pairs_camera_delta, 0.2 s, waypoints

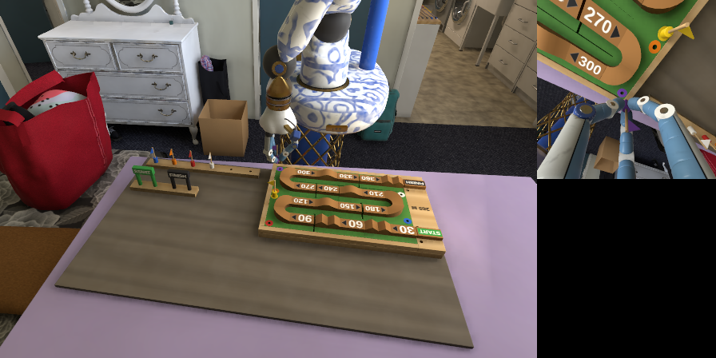R 23 -62 868, -1 76 64, -100 -6 7, 7, tips 0 -11 146, 10 5 147, -10 6 147. Base. Camera 594, 0 -76 -65

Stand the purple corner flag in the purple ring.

position x=+9 y=+8 z=+5 rotation rx=+0.0 ry=+4.2 rz=+3.6 grip=-7 thumb thumb_x=+0 thumb_y=+8 thumb_z=-4 index index_x=-10 index_y=-5 index_z=-5 middle middle_x=+10 middle_y=-6 middle_z=-6 | base forward=+0 left=+0 turn_left=+0.0
